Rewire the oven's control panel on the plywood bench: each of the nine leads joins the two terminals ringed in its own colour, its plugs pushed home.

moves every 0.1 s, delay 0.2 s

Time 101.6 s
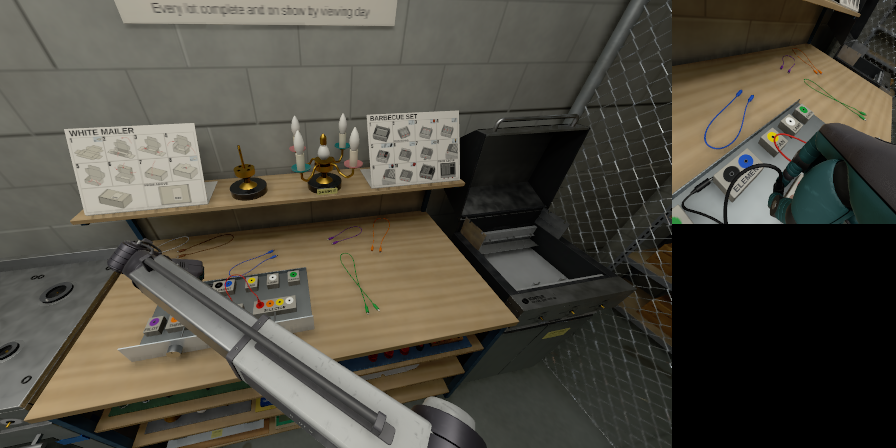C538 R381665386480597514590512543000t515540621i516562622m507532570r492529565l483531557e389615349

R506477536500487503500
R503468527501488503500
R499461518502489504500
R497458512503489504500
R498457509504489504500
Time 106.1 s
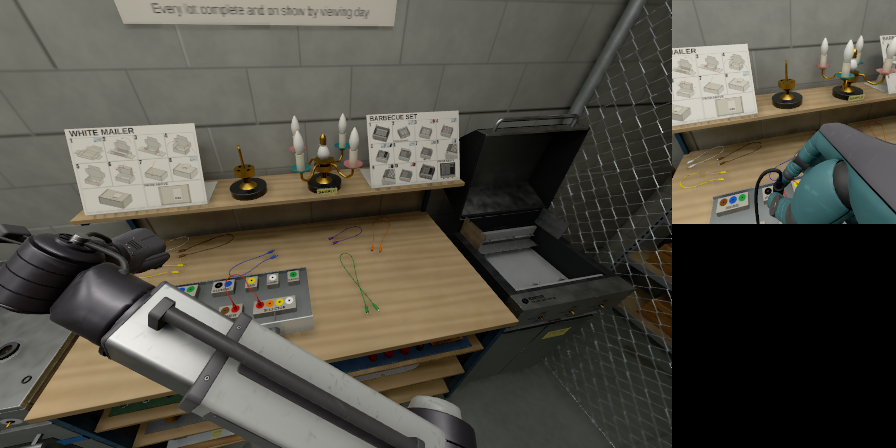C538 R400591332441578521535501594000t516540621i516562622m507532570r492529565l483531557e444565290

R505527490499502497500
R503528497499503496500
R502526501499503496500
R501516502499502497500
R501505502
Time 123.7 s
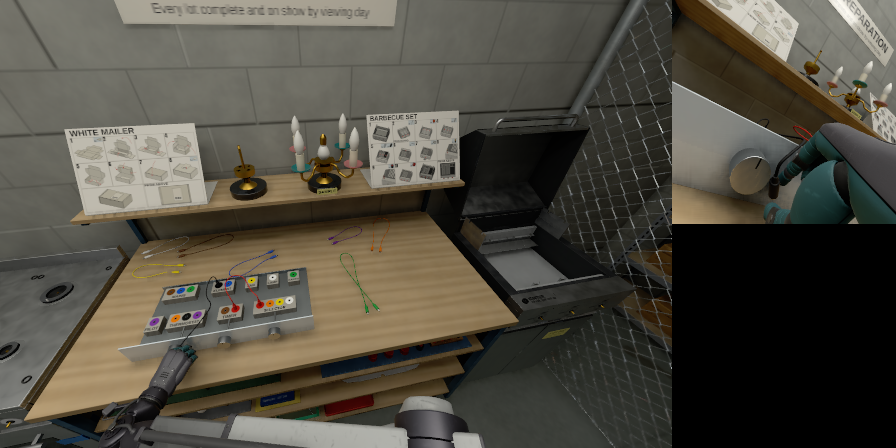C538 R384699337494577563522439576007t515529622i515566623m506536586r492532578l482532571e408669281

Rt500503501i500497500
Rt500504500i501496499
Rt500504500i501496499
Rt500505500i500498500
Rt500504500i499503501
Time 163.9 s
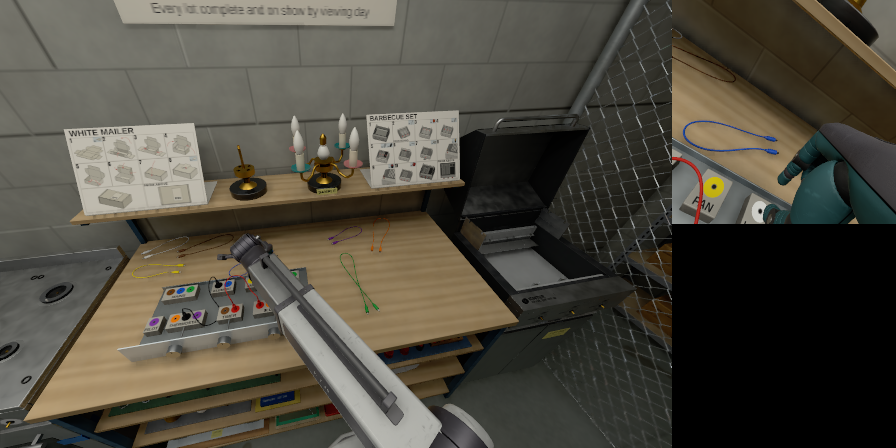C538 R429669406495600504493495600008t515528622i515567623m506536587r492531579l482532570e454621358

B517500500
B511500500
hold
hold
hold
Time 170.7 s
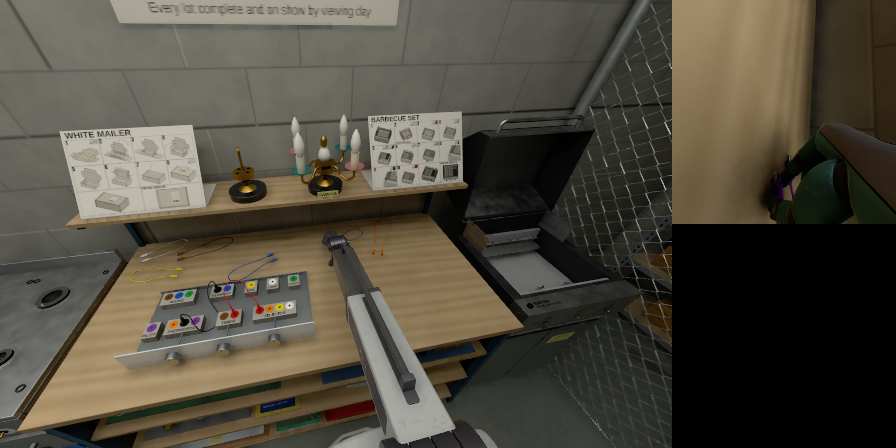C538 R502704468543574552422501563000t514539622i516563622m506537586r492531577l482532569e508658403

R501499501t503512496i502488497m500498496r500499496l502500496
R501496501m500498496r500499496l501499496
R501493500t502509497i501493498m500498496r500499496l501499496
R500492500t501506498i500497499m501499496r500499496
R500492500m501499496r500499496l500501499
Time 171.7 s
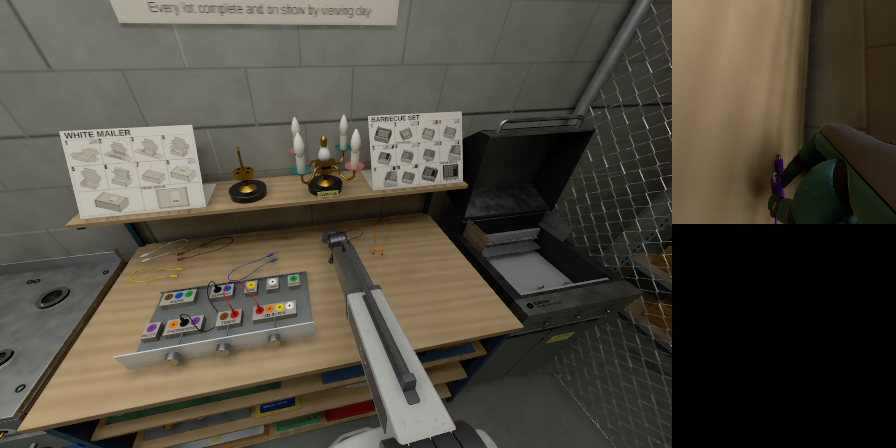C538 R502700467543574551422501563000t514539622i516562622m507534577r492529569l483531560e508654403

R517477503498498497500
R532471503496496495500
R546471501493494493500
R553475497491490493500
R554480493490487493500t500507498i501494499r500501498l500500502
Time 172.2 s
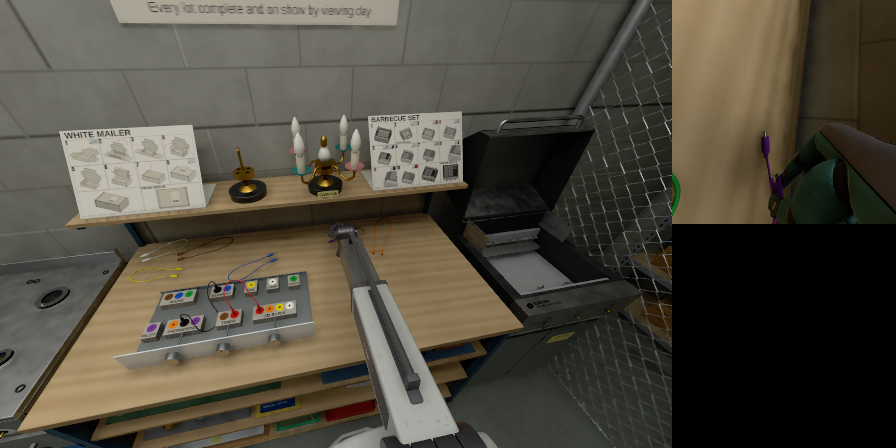C538 R512691468545574550420508560000t514539622i516562622m507534576r492529569l483531560e514646404

R552486488490485494500t500508497i501492499m500499498l500500501
R549491484491483496500t501509496i501491498m500499497r500500497l500500499
R545497480492480498500t502510496i502490498m500499496r500500496l501500498
R541503477493478500500t503512495i502489497m500499496r500500496l501500497
R537509474494476503500r500500496
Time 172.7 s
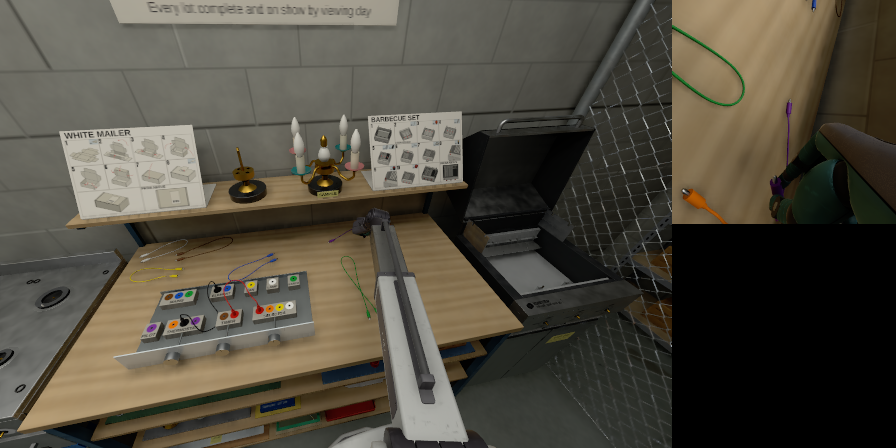C538 R541682461537578550408525529000t513539622i516561622m507533574r492529567l483531559e547632406

R533513471496475505500t502513495i501489497m500500498
R529517468498475507500t503513495m500500498
R525520467501475509500
R522521466504476511500
R519523465505478513500
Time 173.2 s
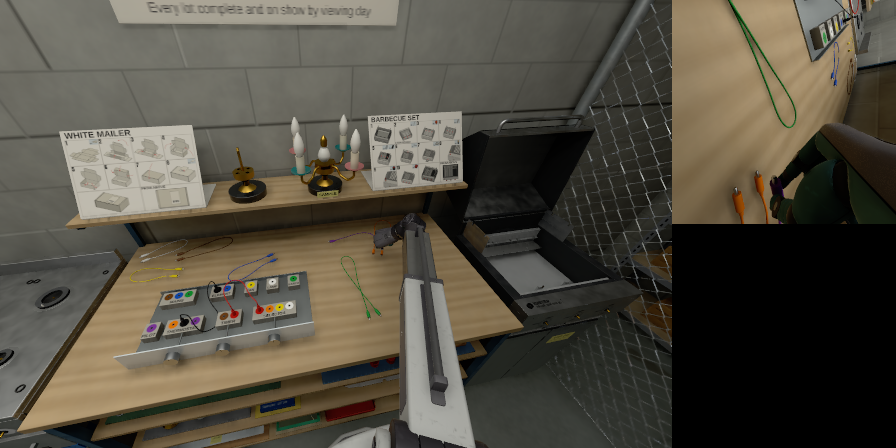C538 R555688446508582557402518488000t513540622i516561622m507533571r493529564l483531557e569636402

R516526465505482512500
R513528468504487510500
R509525476502493506500
R506520485
R502512493t503511497i501491498
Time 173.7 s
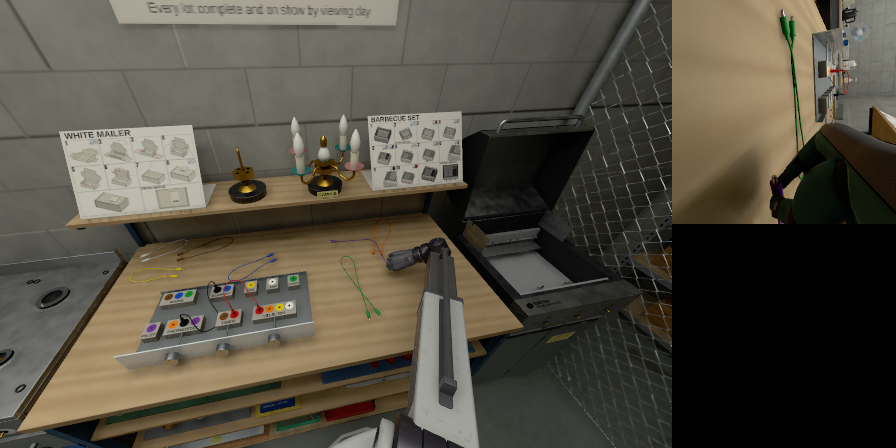C538 R560705427471573562410501457000t513540622i516561622m507533570r493529564l483531557e589659389

R500504498t503507498i501494499
R500501500t503505498i501495499m500500503r499500500l500500502
Rt503506498m500500504r499500501l500500504
Rm500500505r499500502
Rt503508497
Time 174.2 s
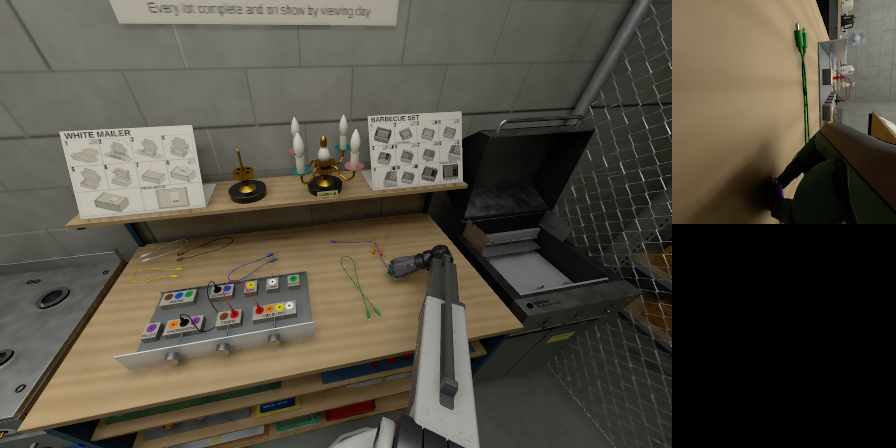C538 R564703426471573562410501457000t513539622i516561622m507533572r492529565l483531558e592657388

Rt501504499i500497500m500500501l501500501
Rt499500500i499500500m500500498r500500498l500500498
Rt500499500i500501500
Rl500500499
Rt501499499i500501500
Ri500502500
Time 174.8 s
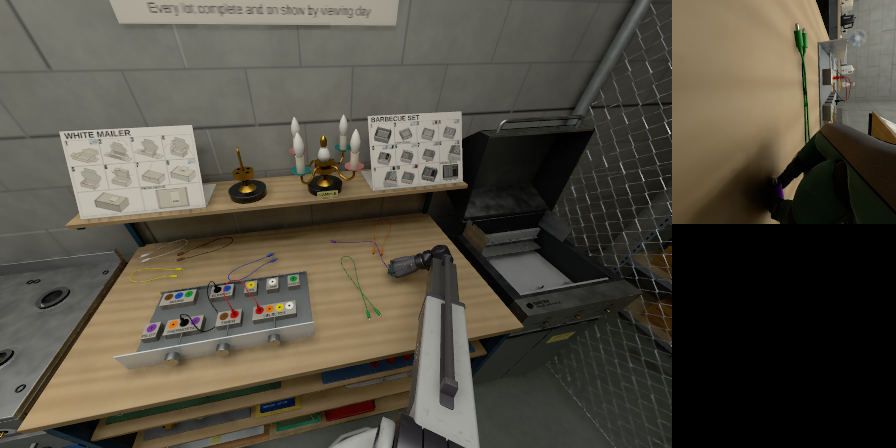C538 R564703426471573562410501457000t513537622i516562622m507533572r492529566l482531558e592657388

Rt501494500i500506501m500500501r500500501
Rt501492500i499508501m500501507r500501504l500500502
Ri499509501m500502506r500501506l501500506
Rt501496500m500502507l501500508
R499493500i500504500m500502505r499501508l500501509
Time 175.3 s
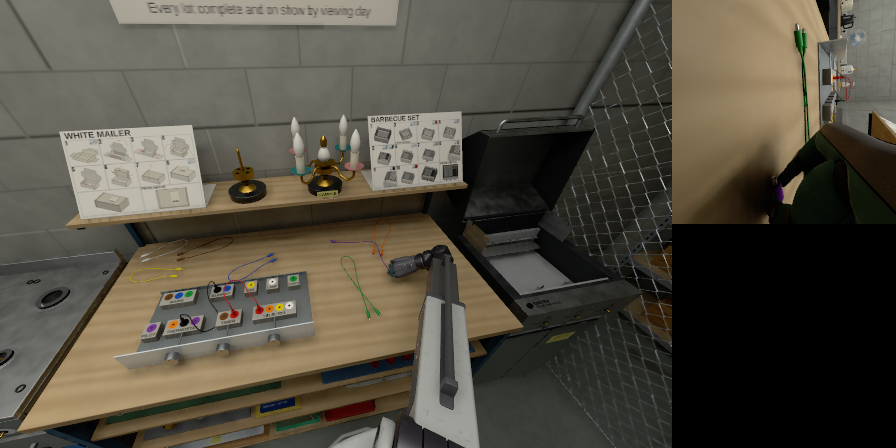C538 R564703426471573562410501457003t514532622i515567623m507533576r492529568l482531559e592657388

R498479498499500499500t502498500r499501506
R495469488492503497500t501499500i500498500m500501503r500501503l500502505
R489468471482508492500i500495500m499501505r500501502
R486473461476512489500i500494499l500501502
R488480460474515487500t500501500i500496500
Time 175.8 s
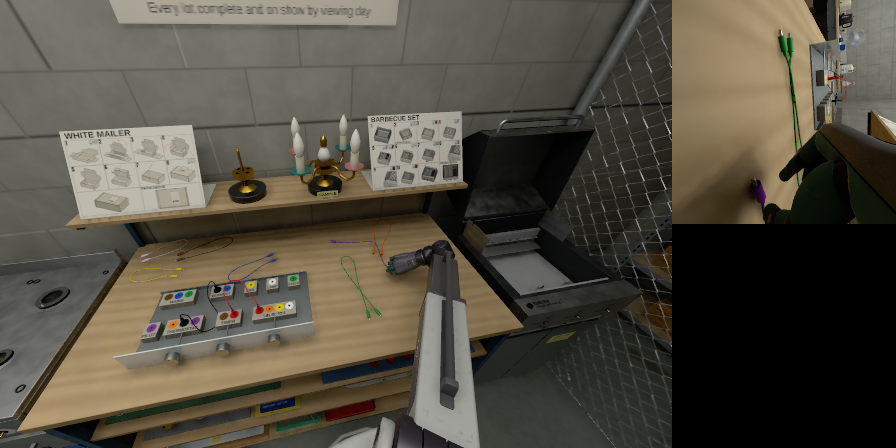C538 R560700423474577558409501458010t515529622i515572623m507535582r491531577l482531569e588654386

R493487465475518486500
R497490470478521485500
R500492478482524484500
R503492488487526484500
R505493495491528483500
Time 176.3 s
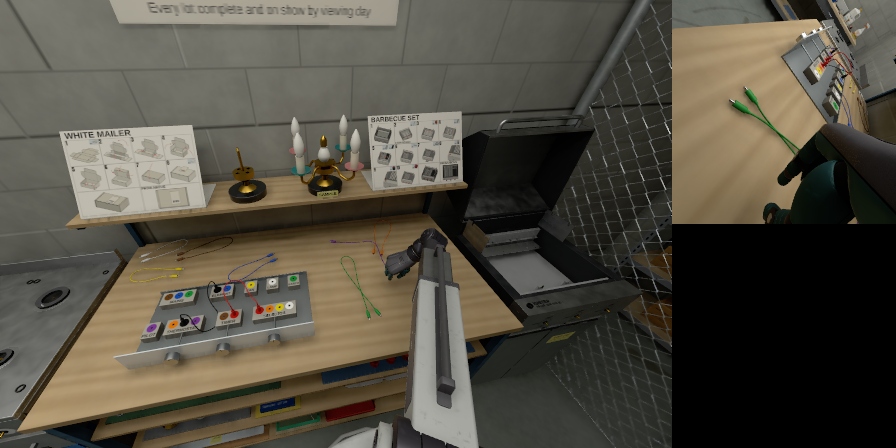C538 R559686401511598518401513489007t515529622i515566623m506536586r491532578l482532570e572630375

R507494500495529483500
R507495501496529484500
R505494500495529485500
R504494496493530485500
R503495491491529485500
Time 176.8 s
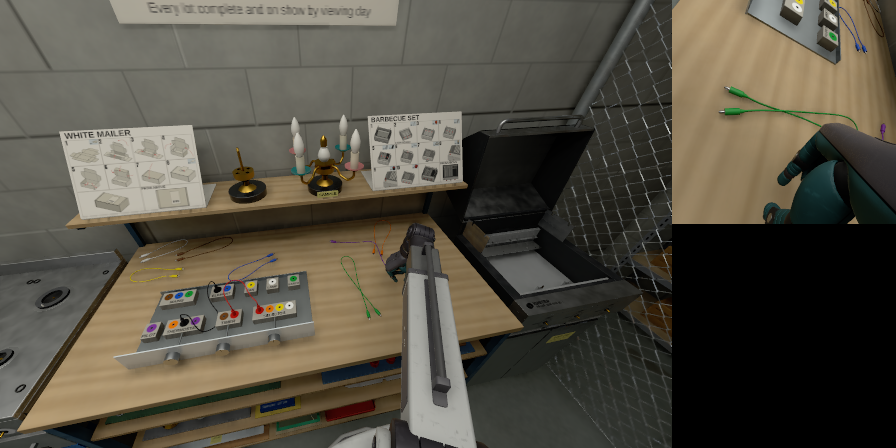C538 R563683398540591493414540530006t515529622i515566623m506536586r491532578l482532570e563625373

R502496488490528485500
R500496485488528485500
R500495485488528484500
R500495488489527483500
R500496495492527482500
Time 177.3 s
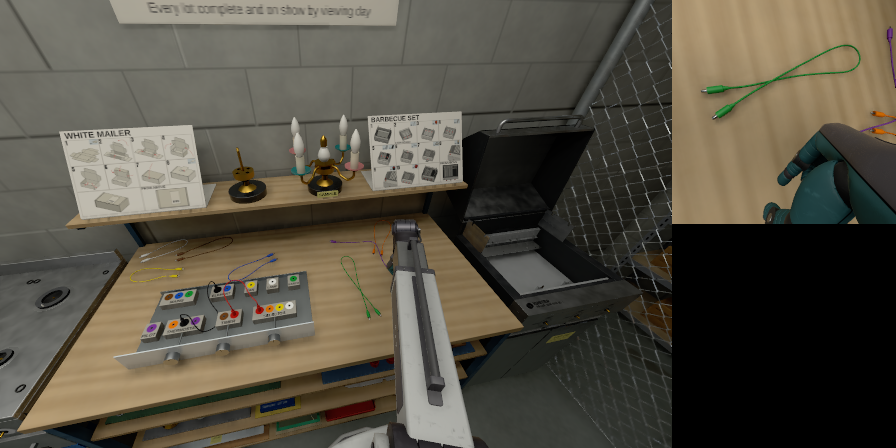C538 R565679391549574453454567558006t515529622i515566623m506536586r491532578l482532570e553623377

R500498504496526480500
R500500513500525478500
R500503519504523477500
R500505524507522476500
R500507528509521475500
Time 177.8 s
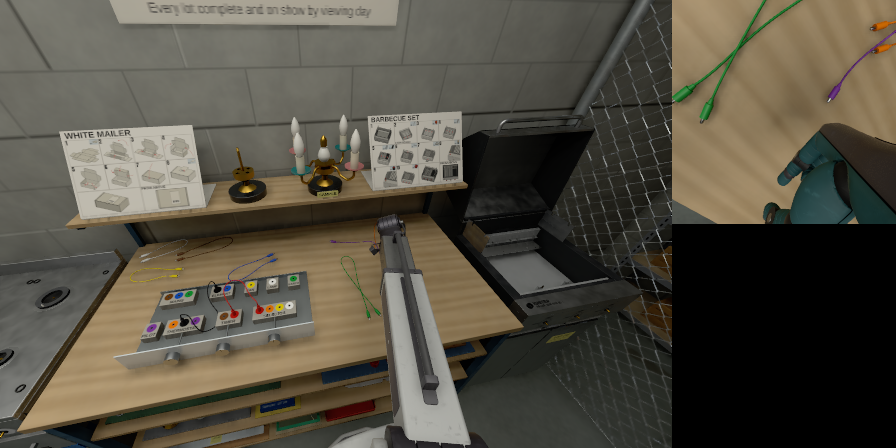C538 R565677389539551423511580559006t515529622i515566623m506536586r491532578l482532570e545627387

R499508531511519474500
R498510533512518474500
R496513536514516475500
R495516539515515474500
R494517539515512475500
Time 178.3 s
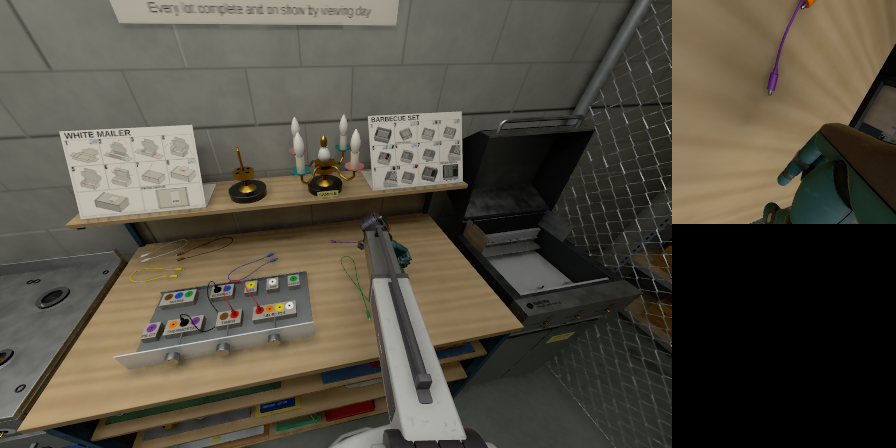C538 R565681403531548418565552555006t515529622i515566623m506536586r491532578l482532570e534636404

R494520538514509477500
R494519532512507482500
R495516525509504487500
R497510516506502492500
R499505507
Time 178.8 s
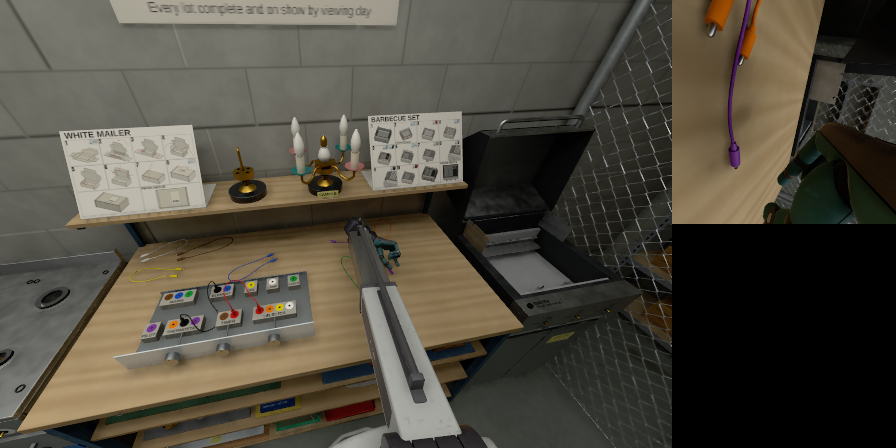C538 R562691425537555425590501544006t515529622i515566623m506536586r491532578l482532570e521656425

hold
hold
R500507500
R499514500
R499517501
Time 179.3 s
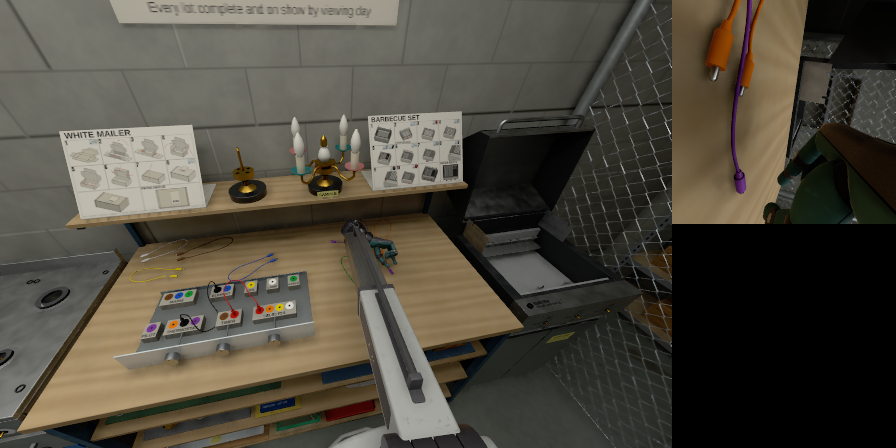C538 R562693427538556426590495543006t515529622i515566623m506536586r491532578l482532570e520659426

R499517501
R499515501
R500511501
R501508500
R501506500
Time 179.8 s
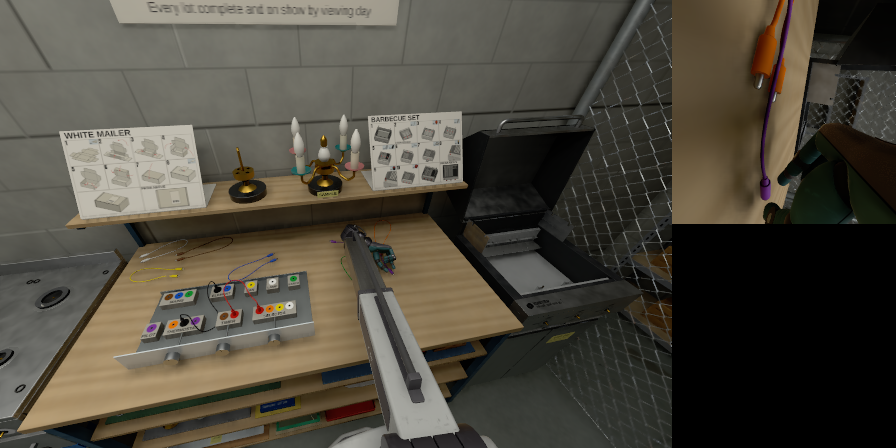C538 R561701428538556426590496544006t515529622i515566623m506536586r491532578l482532570e520665427

R500505500
R500504501
R501503501
R501502500t502499501
Rt503499501
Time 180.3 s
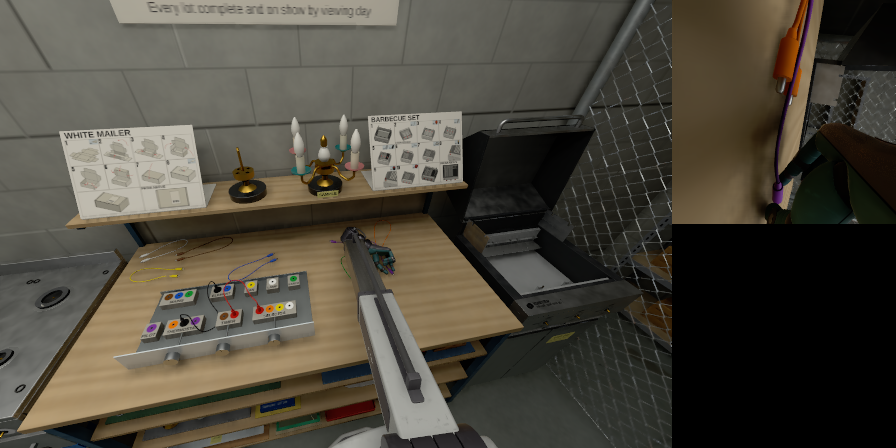C538 R561705428538556426590496544006t513530621i515566623m506536586r491532578l482532570e520668427

Rt504499501
Rt503501501i500498500
Rt503504500i501495499
Rt503505500
Rt503506500
Ri500502500
Rt503505500i499503501
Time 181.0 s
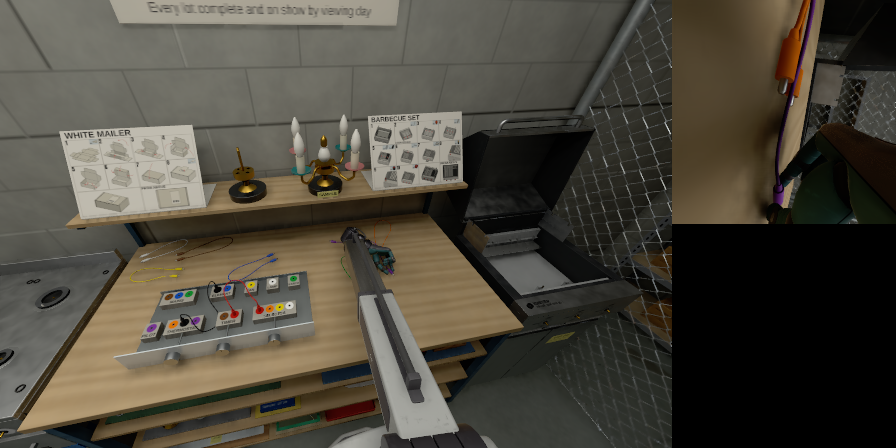C538 R561705428538556426590496543002t512532622i516562622m506536586r491532578l482532570e520668427

Rt503506500
Rt503506500
Rt503507500i500498500
Rt503507499i500496499
Rt503507499i500495499
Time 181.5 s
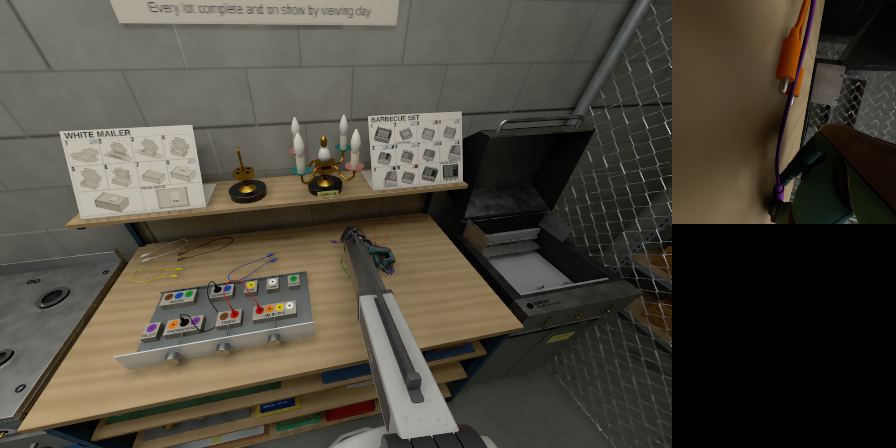C538 R561705428538556426590496543000t512537623i515565623m506536587r491532578l482532570e520668427

hold
Rt504506497i500502500r500500499
Rt504511496i500498500m501498497r500499497l501500499
Rt505515494i501493499m501498496r500499496l501499496
Rt504514495i501490498m501498496r500499496l502499496
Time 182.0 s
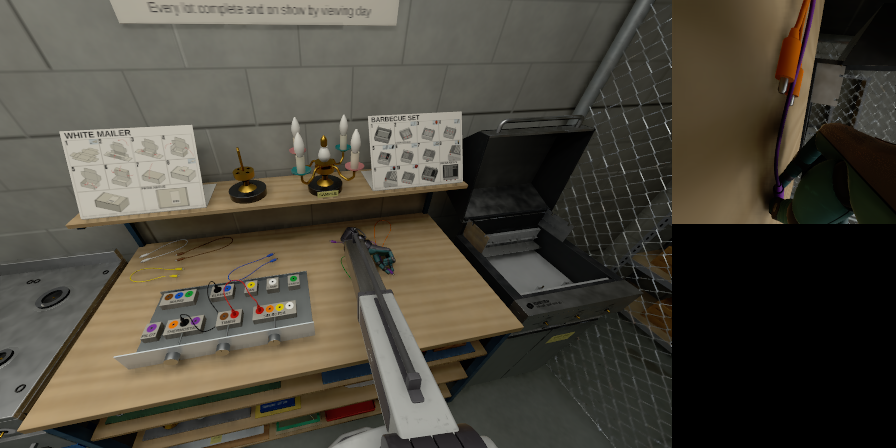C538 R561705428538556426590496543000t512538623i516562622m506537587r491532578l482532570e520668427

Rt504514495i502490498m500498496r500499496l502499496
R501499501t504515495i502489498m500498496r500499496l502500496
R500498501m500498496r500499496l501499496
R500496500t503514495i501492498m500498496r500499496l501499496
R500493500t502511497i500497499m500498496r500499496l500499496
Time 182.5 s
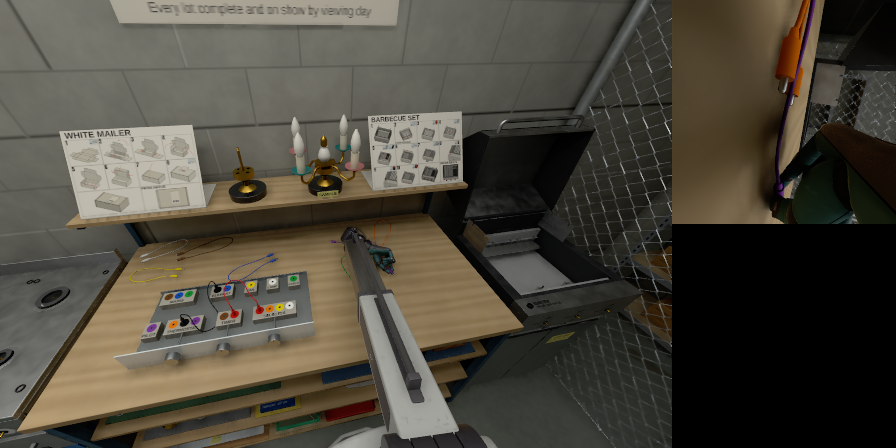C538 R561705428538556426590496543000t513540622i516561622m506536584r492530574l484531564e520668427

R501491500t502509497i500498499m500498496r500499496l500500498
R500492500m500499496l500501500
R500495500t501508497i500496499m500499496r500500498l500501502
Ri500495499
hold
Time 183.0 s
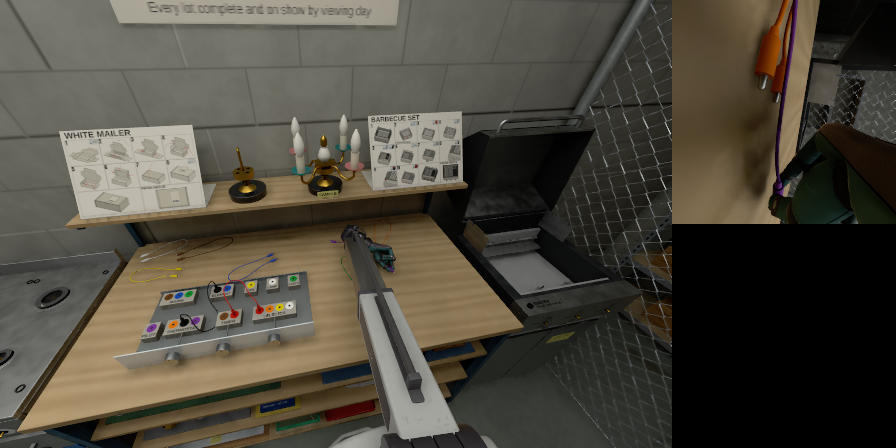C538 R561701428538556426590496544000t514540623i516563622m506536581r492529569l483530559e520665427

hold
R501491501501500500500t500506498i501494499m500498498r500501499l500500502
R501482500503500501500
R501473494507501503500i501495499r500501500
R502469489510501504500l501500502
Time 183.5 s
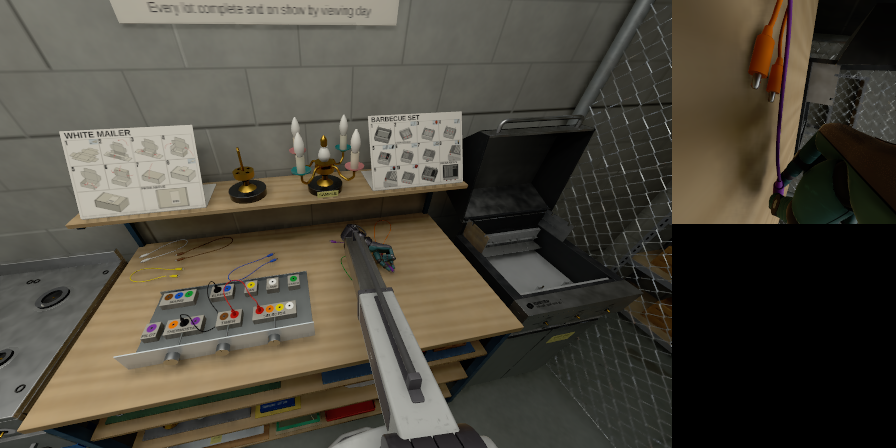C538 R561698428538557427590495544000t514540622i516563622m506535579r492529569l483531561e520660426

R504468485512501504500m501499499
R505470483513501504500t500507498i501495499
R504472483513501505500
R504472483512501505500i501494499m500499499
R505470483513502505500t499509497m500499498r500499498
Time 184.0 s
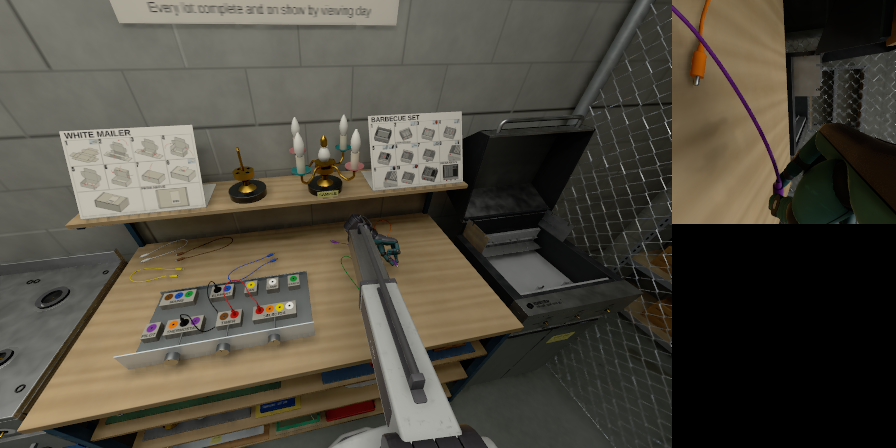C538 R562684422533571438591493541000t514540623i516563622m507535579r492530570l483531562e523644415

R505469483514502505500t499510497i500493499m500499497r500499497l500500499
R504467485515502506500t500511496i501492498m500499496r500499496l501500498
R503465487516502506500t500509497i501493499m500499496l501500498
R503463489517503506500i501494499r499500497
R503463490517503506500t501507498i500497500m500498498r499500499l500500501
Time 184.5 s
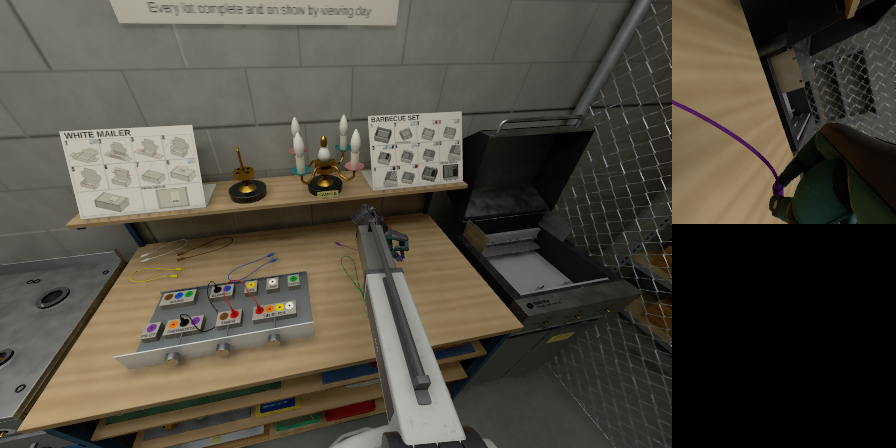C538 R564666413522589461593493536000t513540623i516562622m506535578r492529568l483531560e530620393

R503464490516503506500m500499500r499501500l500501503
R503464491516502506500m500499501r500501501
R503464491517502506500t501508497i501496499
R503464491517503506500t501509497i501495499m501499500
R503464493517503506500t501510497i501493499m501499498r500500498l501500500
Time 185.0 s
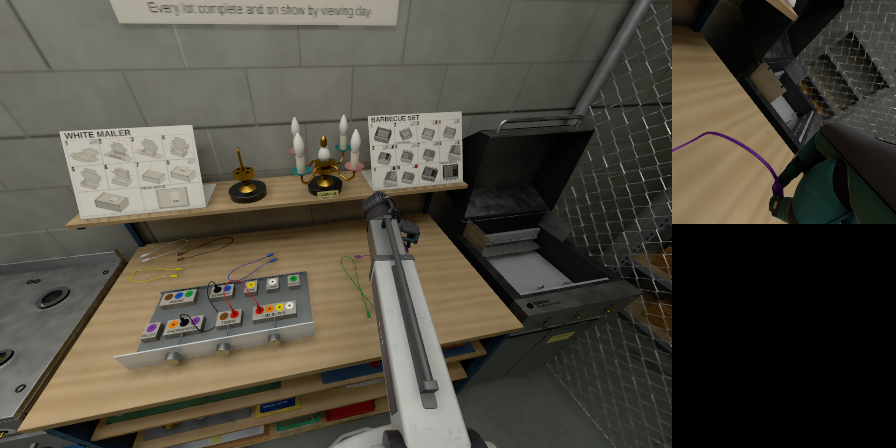C538 R565649409511599487595493530000t513539623i516562622m506534577r492530568l482531561e534604380

R502464495517503506500t501510496i501492498m501499497r500499497l501500499
R501464496516503506500t501511496i501491498m500499496r500499496l501500498
R501465497516502507500m500499496r500500496l501500497
R502465498516502507500m500499496r500500496
R502465498516502506500t501511496
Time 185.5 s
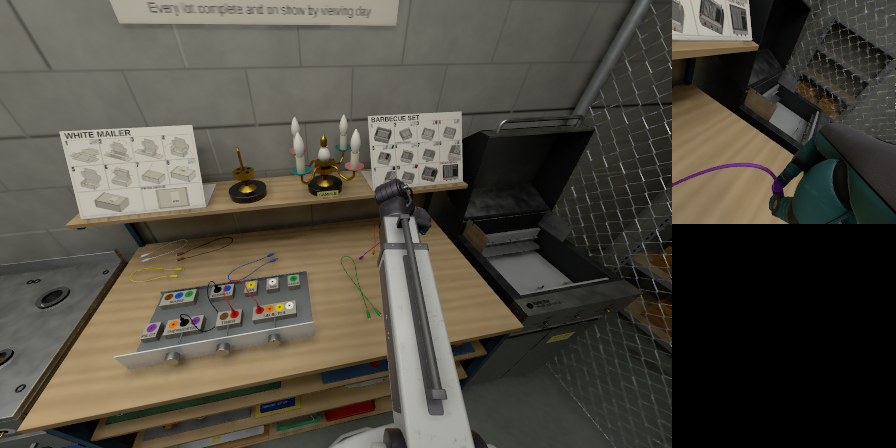C538 R565627407499598522597497522000t513540623i517562622m507534575r492529567l483531560e540586361

R501468499513502505500
R500472499511501504500m500499497r499500498l501500500
R500476500508501502500
R500481500505500500500
R500486501503500500500t501509497i500492498
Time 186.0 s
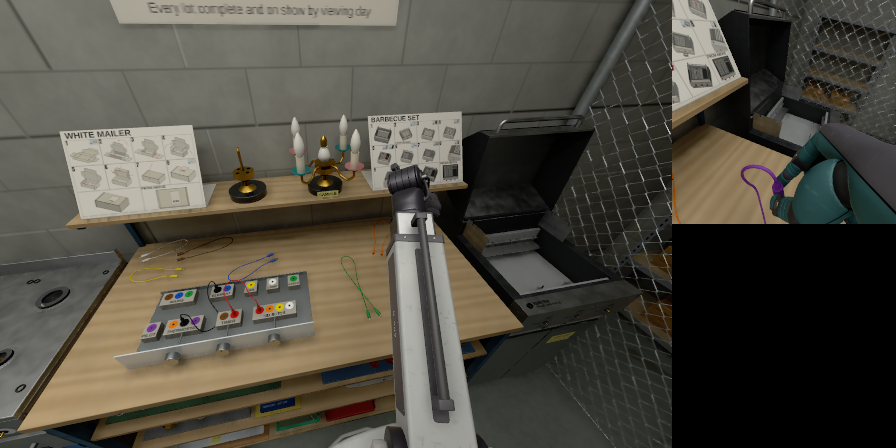C538 R565609406490589545598501519000t512541623i516562622m507534572r492529564l483531557e542576353

R500490501502500500500t502506498i500495499m500499501r499500500l501500502
Ri500496499m500499503r500500502l501500504
Rm500500504r500500503l501500505
Rm500500504r500501503
hold
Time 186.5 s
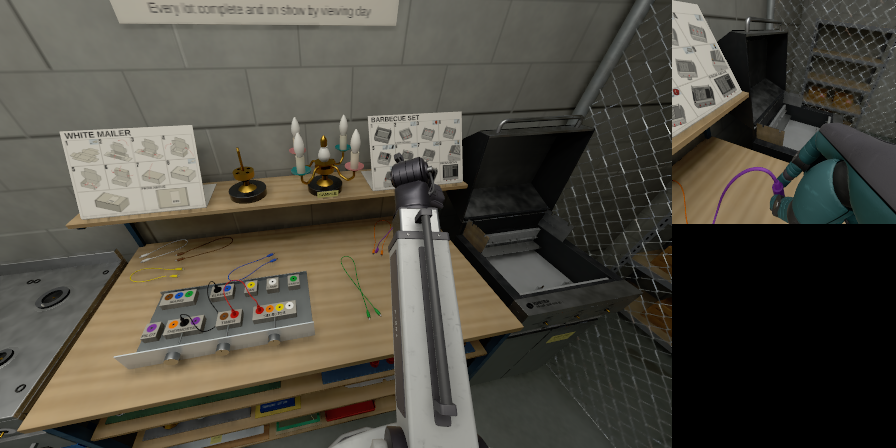C538 R565603406491587549598500519000t513540623i516563622m507533573r492529565l483531558e542573352

hold
Rm500500504r499500501l500500502
R500500502
hold
R500501502
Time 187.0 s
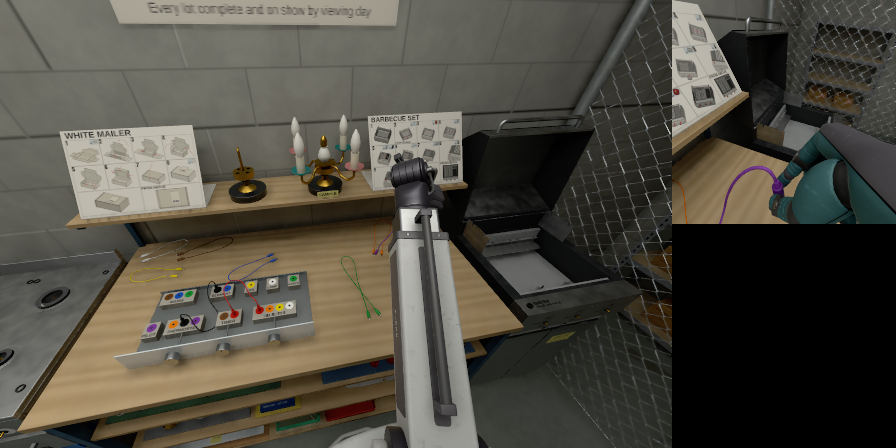C538 R565603406491587549598500519000t513540623i516563622m507533574r492530570l483531562e542573352

hold
hold
hold
hold
hold
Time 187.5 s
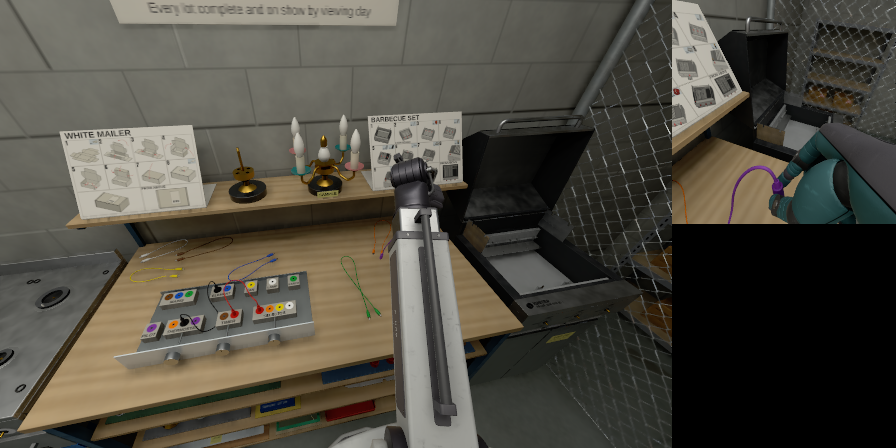C538 R565603406491587549598500519000t513540623i516563622m507533575r491530570l482531563e542573352

hold
hold
hold
hold
hold
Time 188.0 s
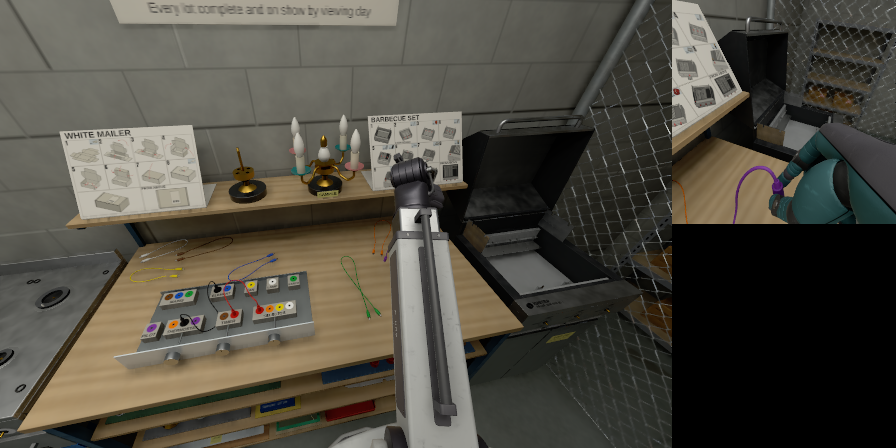C538 R565603406491587549598500519000t513540623i516563622m507533575r491530570l482531563e542573352

hold
hold
hold
R494498496501500500500
R486495491502499500500
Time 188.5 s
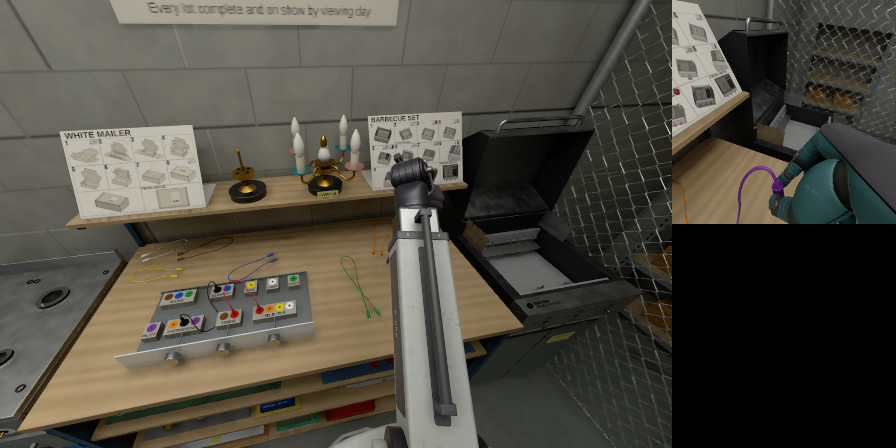C538 R565603406491587549598500519000t513540623i516563622m507533575r491530570l482531563e542573352

R479489492503499501500
R474483496504498501500
R472481496505497501500
R469481494505497501500
R464478490506496502500t499508497i501494499m500500503r500500498
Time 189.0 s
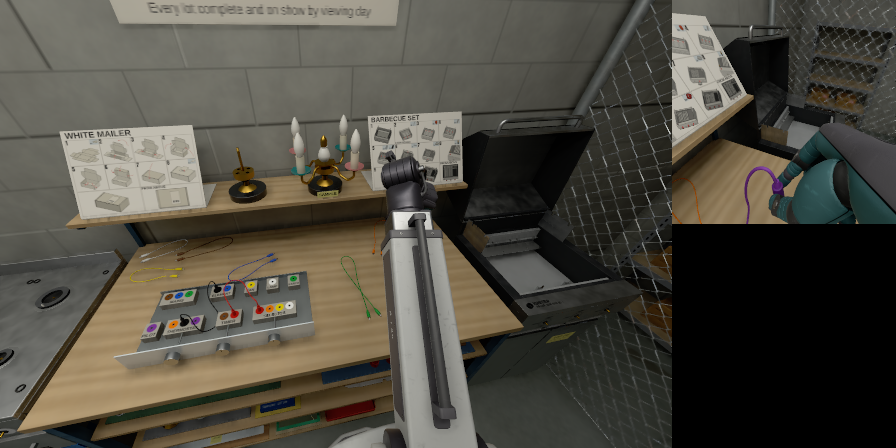C538 R555598403489584553598500521000t513540623i516563622m507533575r491530570l482531563e534570346

R458474486507495503500t499509497i501493499m500500501r500500497l501500499
R453471484507495503500i501492498m500499500r500500496l501500498
R449469485507494504500t500510496i501491498m500499499r500499496l501500497
R447470484507493505500t501511496m501499498r500500496l501500497
R446474482506492505500m501499497r500500496
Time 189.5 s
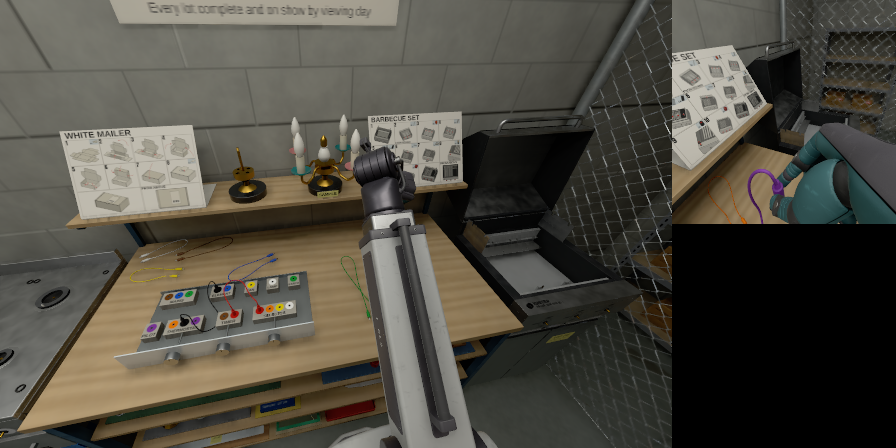C538 R536585397483577561596500527000t512540623i516562622m506533574r492530569l482531561e522564337

R446479480505492505500r500500496l501501498
R446482479504491505500
R447485478503490504500
R446487476503489504500
R445491474502489504500
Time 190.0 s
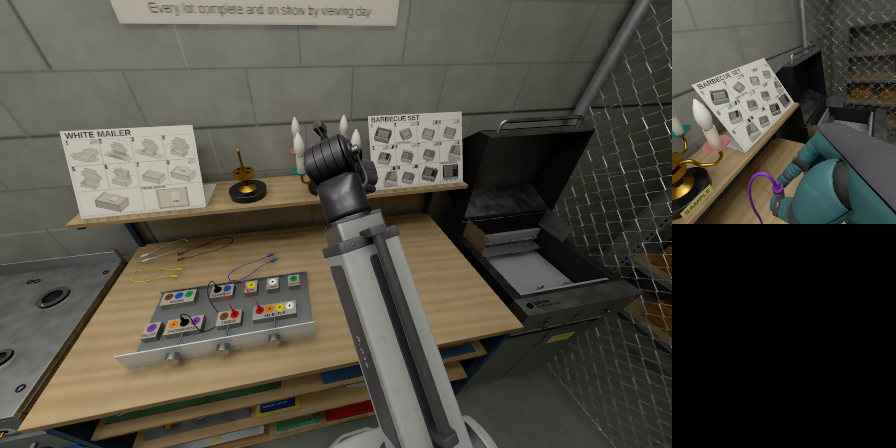C538 R506572386469569566592504540000t512540623i516562622m507533572r492529564l482531557e506556324

R445496472500489504500
R446499470499488504500
R447502468499488503500
R447507467498488501500
R448511467497488500500
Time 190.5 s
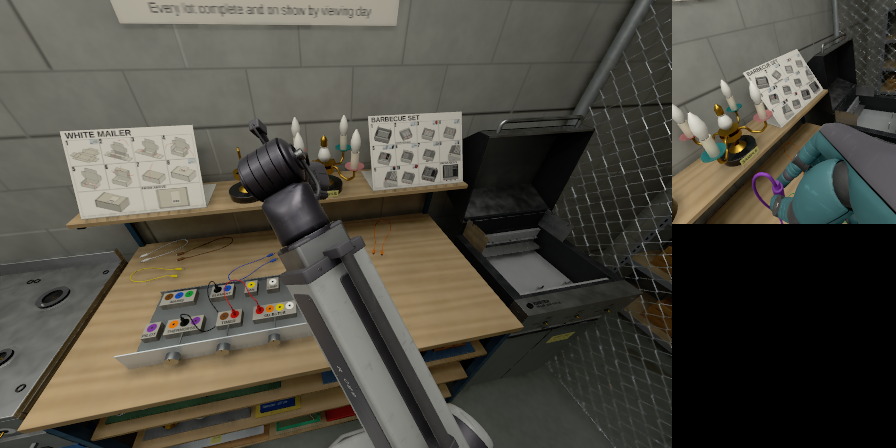C538 R473567369451564559581508558000t512540623i516562622m507533572r492529564l482531557e488553308

R451515468497489499500
R454519467497490499500
R456523466496490498500
R458527465496491497500
R461532465496493495500
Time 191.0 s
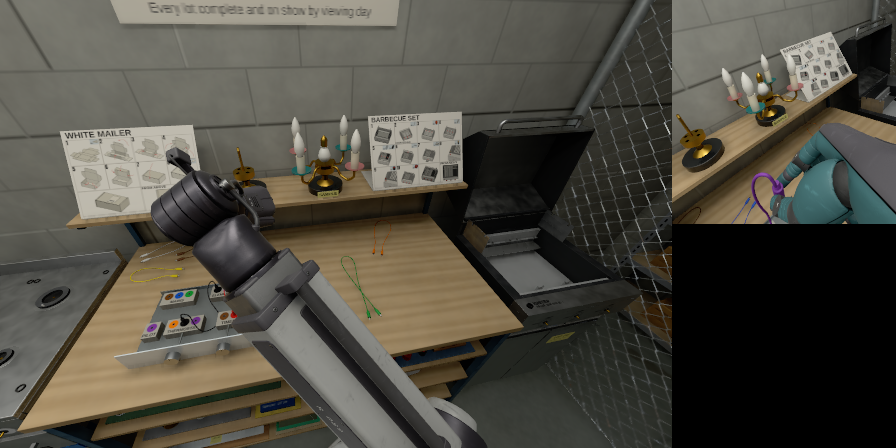C538 R446575350442567547569510571000t512540623i516562622m507533572r492529564l482531557e473558295

R462536466496494494500
R461537469496496493500
R460535472496498493500
R462530476497498493500
R467526479498498494500
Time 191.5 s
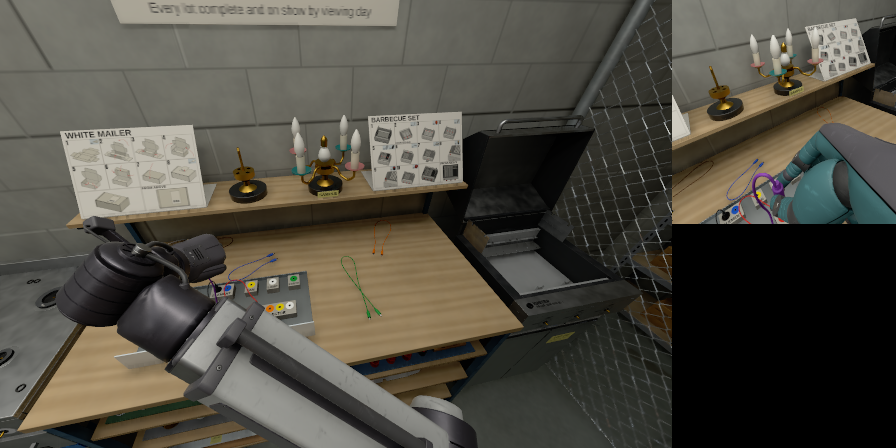C538 R427591332445575538563507577000t512540623i516562622m507533572r492529564l482531557e459568284

R477525481498499495500
R484524482499500495500
R483518485499500496500
R480512490500500497500
R487506496t501509497i501493499
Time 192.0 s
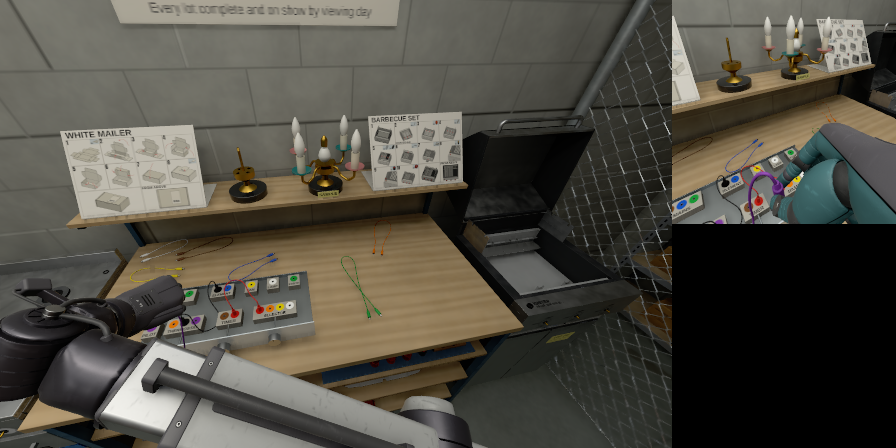C538 R411607319454582536563502578000t512540623i516562622m507533572r492529564l482531557e440578274

R496502499t502507498i501496499m500499500r499500500l501500502
Rt502506498m500500503r500500502l501500504
Rm500500504r500500504l501500505
Rt501507498m500500504l501500505
hold
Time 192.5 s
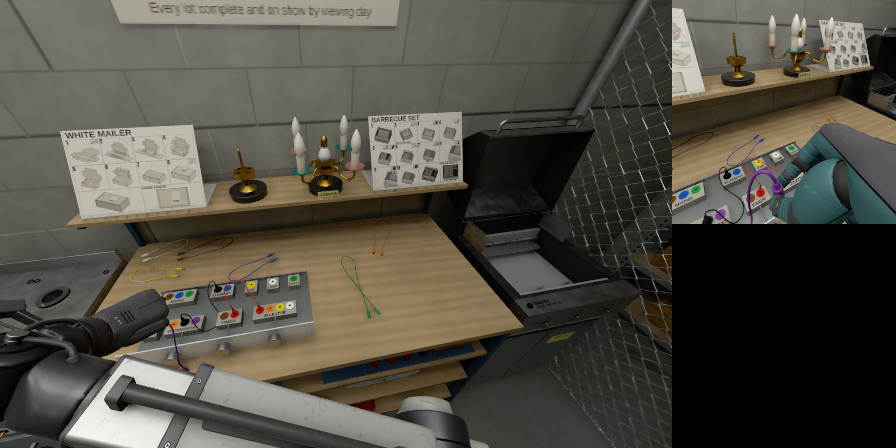C538 R406610317456582536563500577000t513540623i516562622m507533573r492529566l483531559e436580273

R501499502i500497499m500500504r499500501
R502498502
hold
hold
hold
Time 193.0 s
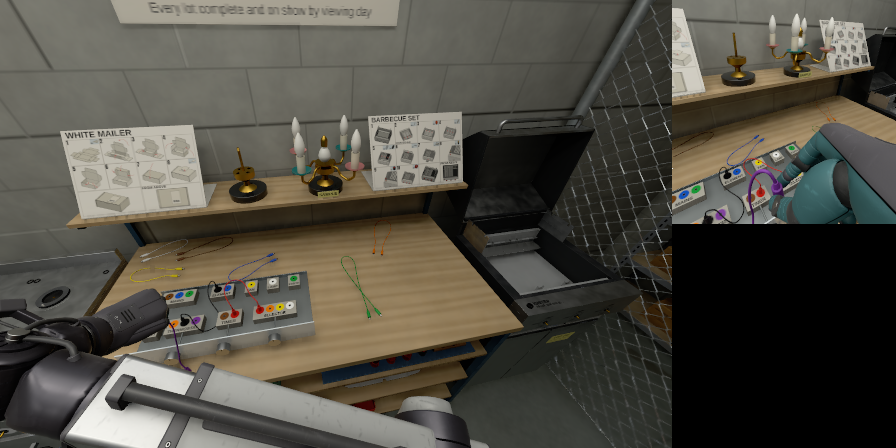C538 R406609317456582536563500578000t513539623i516562622m507533575r492529570l483531562e437579273

R497503505499500500500
R493506510
R486511517
R482514523
R482514529
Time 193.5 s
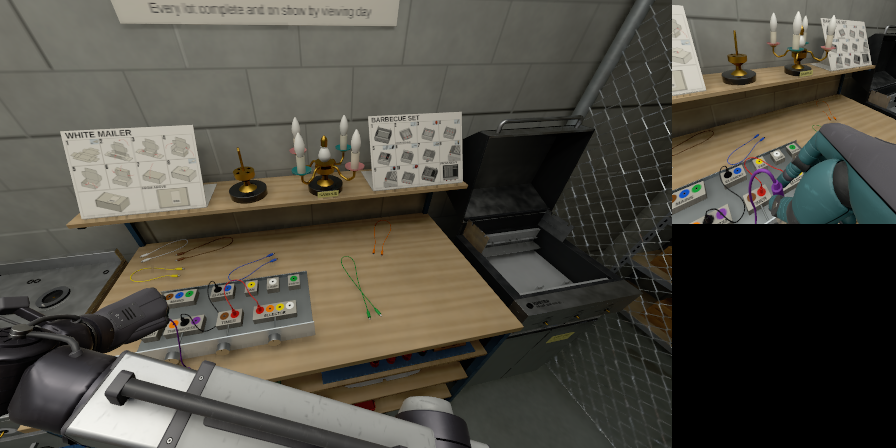C538 R405611318456583535563501578000t513539623i516562622m507533575r492529570l483531562e435580275

R485510531
R491506525t500508497i501496499
R496502517t500509497i501495499m500500502r500500498
R499500511l501500500
R499501510l501500501
